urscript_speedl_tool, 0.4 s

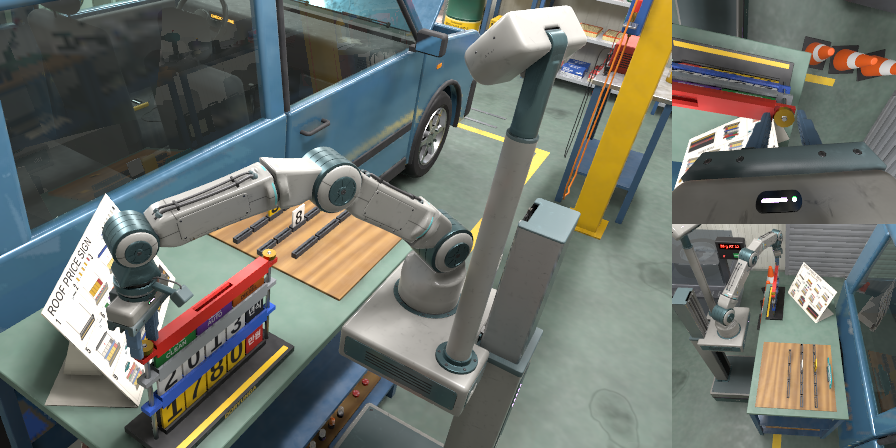R -263 778 730, 0 100 0, -30 0 -96, 37. Base. Camera 1905, 5 56 82, 100 -9 0

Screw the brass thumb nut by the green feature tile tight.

speedl(in_tool([-0.001, 0.000, -0.001, -0.01, -0.01, -1.97]), a=5)
rq_move(169)
set_base([0.000, 0.000, 0.000])
